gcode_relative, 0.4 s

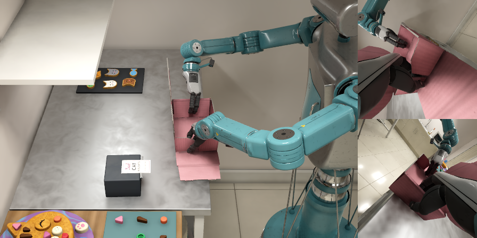R 553 -97 912, 10 12 -99, -10 99 11, 19, tips 16 34 123, 21 68 125, 4 68 125. L 561 122 899, 41 1 -91, -6 100 -2, 0, tips 14 -38 124, 20 -49 125, 5 -51 124. Base. Camera 572 1429 2015, 2 -80 -60, -100 -2 0

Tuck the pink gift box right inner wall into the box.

T1 G91 G1 X-0.3 Y-1.4 Z-0.8 A8.1 B0.9 C1.0 S2.7
T1 M100 (thumb) -0.1 3.5 -1.2
T1 M100 (index) 0.3 -3.2 -1.0
T1 M100 (middle) -0.1 -1.2 0.1
